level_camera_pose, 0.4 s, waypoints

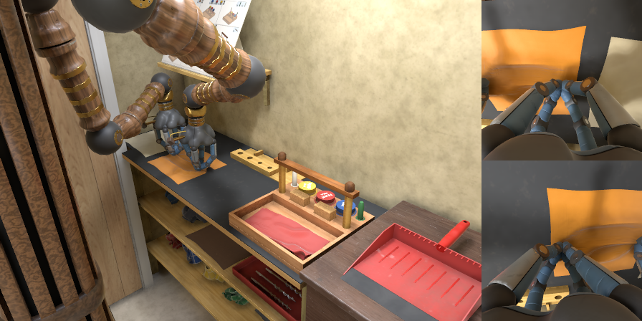R -195 701 1341, -5 100 7, 13 -6 99, 0, tips 0 -6 179, 8 4 183, -4 10 178, -12 0 172. L -313 702 1491, 6 100 -7, -99 7 12, 2, tips 0 11 177, 9 1 181, 2 -10 178, -10 -3 178. Base. Camera 1531, -2 46 89, 100 5 0
R451675585495600507513494599000t500500500i500500500m500500500r500500500 L422676623506600493401507512002t500500500i500500500m500500500r500500500 B500500500

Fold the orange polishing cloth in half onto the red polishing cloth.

R451672585495600507513494599000t500521486i461495474m504472480r514500490 L422672623506600493401506512000t500482489i467498475m498527481r529503479
